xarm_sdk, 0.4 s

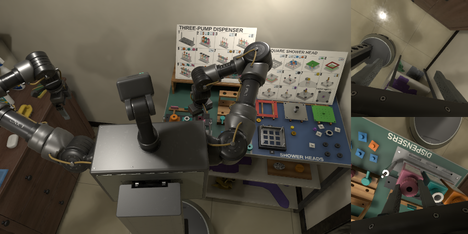R 400 -188 998, 0 0 -100, -47 89 0, 34. L 380 420 1166, 0 0 -100, 99 16 0, 110. Base. Camera -353 -112 2057, 59 4 -81, -1 -100 -6
right.set_servo_cartesian([399.9, -188.0, 998.2, 179.9, 0.2, -152.3])
right.set_gripper_position(266)
left.set_servo_cartesian([380.1, 420.3, 1166.2, 179.9, -0.1, 99.0])
left.set_gripper_position(850)
base.move(0.0, 0.0, 0.0)

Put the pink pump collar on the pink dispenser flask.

right.set_servo_cartesian([400.0, -187.9, 999.1, 179.9, 0.2, -152.3])
right.set_gripper_position(382)
left.set_servo_cartesian([380.1, 420.1, 1166.4, 179.9, -0.1, 99.0])
base.move(-0.1, 0.0, 0.0)
